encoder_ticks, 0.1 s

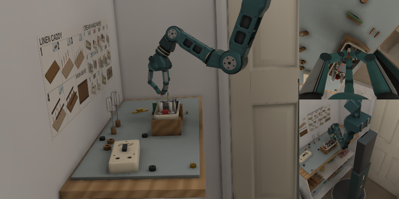R joints 25 14 107 16 -84 159, 478 -150 143, 0 0 -100, -100 0 0, 6, tips 0 -12 151, 8 5 151, -10 6 152. Torso joints 838. Base. Camera 309 1444 527, 13 -96 -25, -99 -12 -8
2328,2208,3262,2226,1096,3856,6,0,-12,151,8,5,151,-10,6,152,838,0,0,2048

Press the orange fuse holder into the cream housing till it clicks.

2345,2189,3237,2255,1143,3837,25,0,13,135,-22,-12,125,21,-12,125,838,0,0,2048
